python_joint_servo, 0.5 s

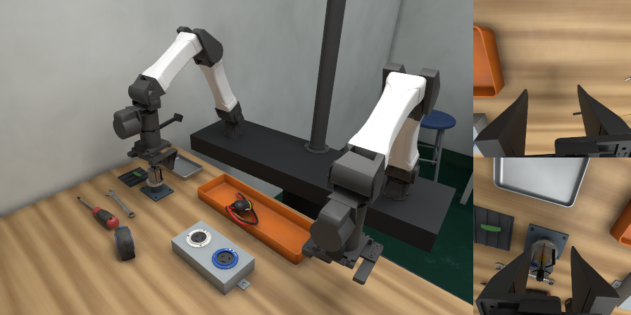R joints 1 24 95 59 91 -6, 394 -302 888, 3 -1 -100, -12 99 -2, 58. L joints 1 28 92 61 91 1, 397 299 881, -1 3 -100, -1 100 3, 75. Camera 928 433 1433, -66 -55 -51, -63 77 -1
right.servo_j([0.016, 0.424, 1.658, 1.034, 1.584, -0.105])
right.gripper.move(0.058)
left.servo_j([0.014, 0.480, 1.612, 1.065, 1.596, 0.023])
left.gripper.move(0.075)

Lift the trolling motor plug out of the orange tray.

right.servo_j([0.243, 0.529, 1.309, 1.263, 1.535, 0.139])
